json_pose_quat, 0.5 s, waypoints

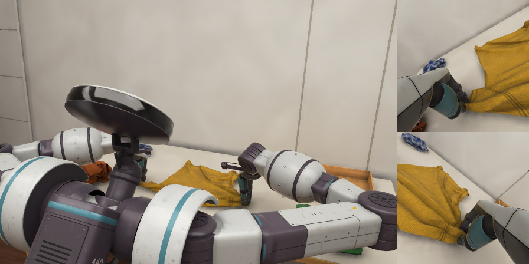R 753 -151 825, 1 0 -100, 97 25 1, 0, tips 23 47 154, 31 68 155, 6 63 155. L 727 309 820, 1 0 -100, -97 -26 -1, 0, tips 18 -51 152, 32 -63 155, 6 -61 153. Base. Camera -482 -473 1487, 88 37 -30, 40 -92 3
{"right": {"position": [0.753, -0.151, 0.825], "rotation": [0.003, 0.614, 0.789, 0.006], "gripper": 0.000, "thumb": [0.023, 0.047, 0.154], "index": [0.031, 0.068, 0.155], "middle": [0.006, 0.063, 0.155]}, "left": {"position": [0.727, 0.309, 0.820], "rotation": [0.002, -0.794, 0.608, -0.006], "gripper": 0.000, "thumb": [0.018, -0.051, 0.152], "index": [0.032, -0.063, 0.155], "middle": [0.006, -0.061, 0.153]}, "base": [0.000, 0.000, 0.000]}

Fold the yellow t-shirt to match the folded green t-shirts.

{"right": {"position": [0.753, -0.151, 0.821], "rotation": [0.003, 0.614, 0.789, 0.003], "thumb": [0.024, 0.070, 0.145], "index": [0.030, 0.054, 0.149], "middle": [0.006, 0.056, 0.151]}, "left": {"position": [0.727, 0.309, 0.825], "rotation": [0.002, -0.775, 0.632, 0.000], "gripper": 0.041, "thumb": [0.022, -0.026, 0.153], "index": [0.030, -0.089, 0.155], "middle": [0.005, -0.087, 0.154]}}
